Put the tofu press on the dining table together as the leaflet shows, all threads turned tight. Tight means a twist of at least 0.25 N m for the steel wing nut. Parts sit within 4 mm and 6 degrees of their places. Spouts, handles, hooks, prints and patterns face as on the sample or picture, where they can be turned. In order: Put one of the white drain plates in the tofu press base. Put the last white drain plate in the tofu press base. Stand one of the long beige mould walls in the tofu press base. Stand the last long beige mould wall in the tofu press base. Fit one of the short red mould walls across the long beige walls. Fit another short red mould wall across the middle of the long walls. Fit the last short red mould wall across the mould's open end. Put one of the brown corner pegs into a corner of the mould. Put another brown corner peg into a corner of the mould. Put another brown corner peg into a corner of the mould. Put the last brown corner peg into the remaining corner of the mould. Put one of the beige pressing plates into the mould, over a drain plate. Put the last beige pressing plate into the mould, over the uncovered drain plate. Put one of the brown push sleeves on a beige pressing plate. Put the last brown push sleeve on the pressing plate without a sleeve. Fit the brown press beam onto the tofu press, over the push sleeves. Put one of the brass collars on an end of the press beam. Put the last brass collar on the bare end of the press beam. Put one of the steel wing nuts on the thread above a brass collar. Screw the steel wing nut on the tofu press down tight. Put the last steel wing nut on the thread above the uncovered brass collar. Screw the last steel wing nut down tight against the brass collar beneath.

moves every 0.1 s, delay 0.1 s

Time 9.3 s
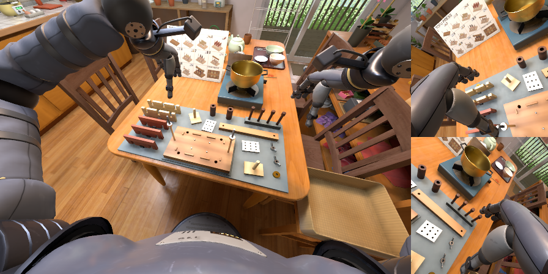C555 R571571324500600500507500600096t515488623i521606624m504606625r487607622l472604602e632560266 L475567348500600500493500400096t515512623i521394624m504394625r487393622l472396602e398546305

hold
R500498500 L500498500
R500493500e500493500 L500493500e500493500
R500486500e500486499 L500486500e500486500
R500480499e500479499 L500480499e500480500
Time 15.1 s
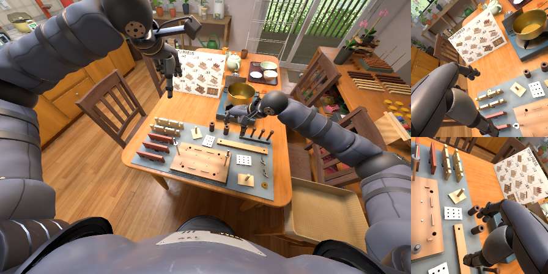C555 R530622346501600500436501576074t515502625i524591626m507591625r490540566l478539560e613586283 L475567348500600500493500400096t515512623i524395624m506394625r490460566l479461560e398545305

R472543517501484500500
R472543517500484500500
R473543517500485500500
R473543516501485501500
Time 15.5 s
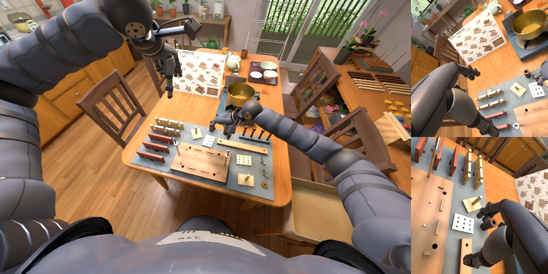C555 R518641354501600499419501558074t515502625i524591626m507591625r490540566l478539560e600593289 L475567348500600500493500400096t515512623i524395624m506394625r490460566l479461560e398545305

R474544515501485501500
R476544514501487500500
R479542513501488500500
R486535508500492500500
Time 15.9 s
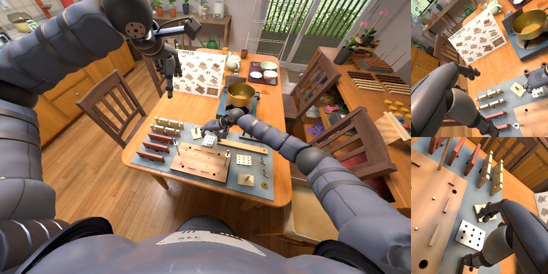C555 R507660360500600500408500540074t515502625i524591626m507591625r490540566l478539560e584599294 L475567348500600500493500400096t515512623i524395624m506394625r490460566l479461560e398545305

R493525504500496500500
R498513501
R500503500501500500500
hold
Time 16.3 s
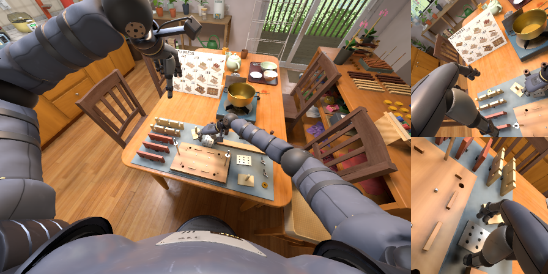C555 R504670362500600499406500534074t515502625i524591626m507591625r490540566l478539560e573603295 L475567348500600500493500400096t515512623i524395624m506394625r490460566l479461560e399545305

hold
R500507500t500502500i500496500m500496500
R500513500t500503500m500495500
R500509500i500496500m500495500
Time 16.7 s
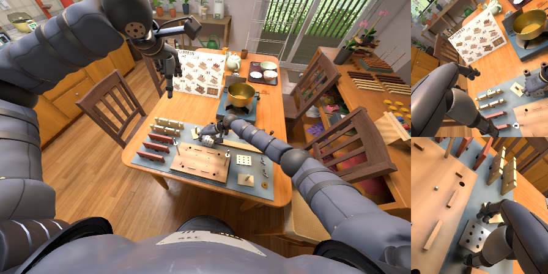C555 R504672362500600500406500534071t515503625i524589626m507589625r490540566l478539560e573603295 L475567348500600500493500400096t515512623i524395624m506394625r490460566l479461560e399545305

R501502500t500503500i500496500m500495500
Rt500503500i500495500m500495500
Rm500495500
Rt500503500i500495500m500495500
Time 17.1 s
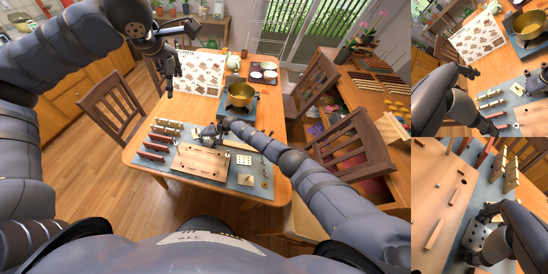C555 R504673362500600500406500534062t515506625i524584626m507584625r490540566l478539560e572604295 L475567348500600500493500400096t515512623i524395624m506394625r490460566l479461560e398545305

Rt500503500i500495500m500495500
Rt500503500i500495500m500495500
Rt500503500i500495500m500495500
Rt500504500i500495500m500495500
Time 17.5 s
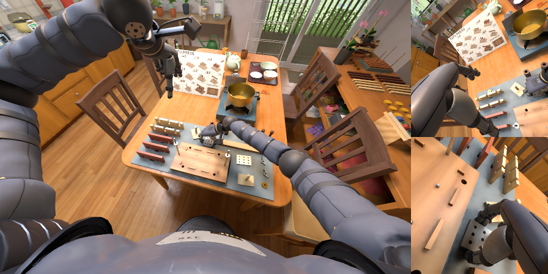C555 R504673362500600500406500534055t515509625i524578626m507579625r490540566l478539560e572604294 L475567348500600500493500400096t515512623i524395624m506394625r490460566l479461560e399545305

Rt500499500i500499500m500495500
Rt500504499i500498499m500498499l500500499
Rt501514499i499494499m499494498r500501498l501500497
Rt501523497i499490498m499492497r500500497
Rt501523498m499490498r500500497
R500498500t501523497i499487498m500488498r500500497l501500497 Lt500496501i500507501m500504500
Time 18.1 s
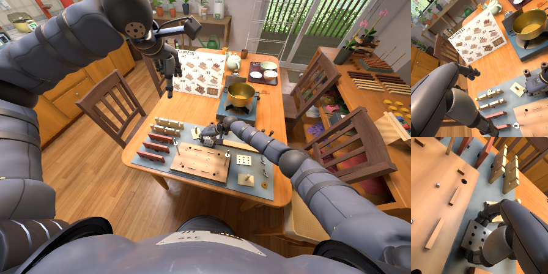C555 R504673362500600500406500534051t515510624i524577625m506577625r490540564l479539558e572604294 L475567348500600500493500400096t515512623i524395624m506394625r490460566l479461560e398545305

R499486499r500500497 Lt500488501i500515501m500512500
R498474497m500488497r500500497e514490504 Lt500489501i500514501m500512500
R494469491500499500500r500500497l500500498e517489503 Lt500487500i500511500m500512500
R490472483e515493501 Lt500488500i500511500m500512500
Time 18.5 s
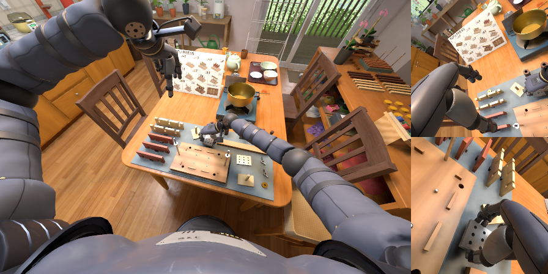C555 R504667361500600500406500534050t515511625i524576625m506577626r490540561l479539555e575602295 L475567348500600500493500400082t515502624i524408626m506404625r490460566l479461560e399545305

R484480473500499500500r500501497l500501498e513498497 Lt500487500i500511500m500512500
R479489465500498500500e510503494 Lt500487500i500511500m500512500
R475495459e506506493 Lt500488500i500512500m500512500
R473498456499498501500r499501499l500501499 Lt500490500i500505500m500511500
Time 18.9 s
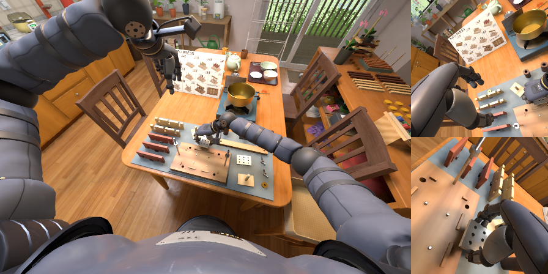C555 R497658350500600501405500532050t515511625i524576625m506577625r491541558l479540553e581601294 L475567348500600500493500400054t515488624i524421626m506418625r490460566l479461560e398545305

R475500458499497501500 Lt500497500i500505500m500505500
R479503464500498500500 Lt500498500m500504500
R486507477500499500500r500501499l500501499 Lt500501500m500501500
R493510488 Lt500494499i499504499m500504499r500500499l500500499
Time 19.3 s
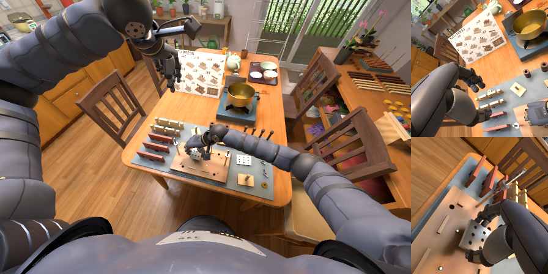C555 R487658332500600500404500530050t515511625i524576625m506577625r490541557l479541552e581605291 L475567348500600500493500400037t515480624i524428626m506427625r490460566l479461560e399545305

R498507496 Lt500497500i500501500m500501500r499500500l501500500
R500503499 Lt500495499i500502499m500503499r500500499l500500499
Lt500501500i500498500m500499500r500500501l500500501
hold
